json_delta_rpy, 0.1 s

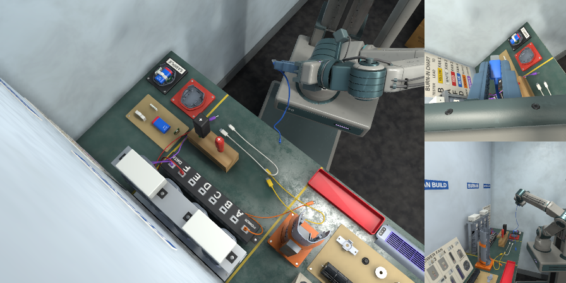R 282 -117 511, -19 -85 -49, -64 49 -59, 15. Camera 804 -52 1351, -30 -17 -94, -37 93 -5

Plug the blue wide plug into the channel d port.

{"arm": {"grip": 0.00}}
